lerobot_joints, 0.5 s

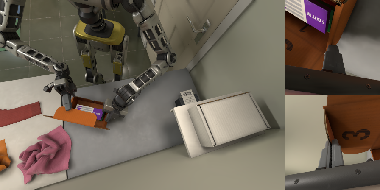R joints 41 29 -85 105 -58 -47 11, 477 32 180, 85 52 5, 6 0 -100, 2. L joints 18 44 -32 108 49 -59 40, 475 189 75, 48 -38 -79, 2 91 -42, 0. Torso joints 451. Base. Camera 563 315 757, -36 4 -93, -19 98 11
{"right_j1.pos": 40.7, "right_j2.pos": 29.2, "right_j3.pos": -85.4, "right_j4.pos": 105.3, "right_j5.pos": -58.0, "right_j6.pos": -47.2, "right_j7.pos": 11.5, "right_grip.pos": 2, "left_j1.pos": 17.7, "left_j2.pos": 44.4, "left_j3.pos": -31.9, "left_j4.pos": 107.7, "left_j5.pos": 49.3, "left_j6.pos": -59.2, "left_j7.pos": 39.9, "left_grip.pos": 0, "t1.pos": 450.8, "forward.pos": 0.0, "left.pos": 0.0, "turn_left.pos": 0.0}

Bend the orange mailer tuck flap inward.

{"right_j1.pos": 38.1, "right_j2.pos": 28.5, "right_j3.pos": -84.8, "right_j4.pos": 102.2, "right_j5.pos": -67.5, "right_j6.pos": -47.2, "right_j7.pos": 15.4, "right_grip.pos": 18, "left_j1.pos": 17.9, "left_j2.pos": 43.8, "left_j3.pos": -32.8, "left_j4.pos": 106.7, "left_j5.pos": 48.5, "left_j6.pos": -59.9, "left_j7.pos": 39.8, "left_grip.pos": 0, "t1.pos": 450.5, "forward.pos": -0.1, "left.pos": 0.0, "turn_left.pos": 0.0}
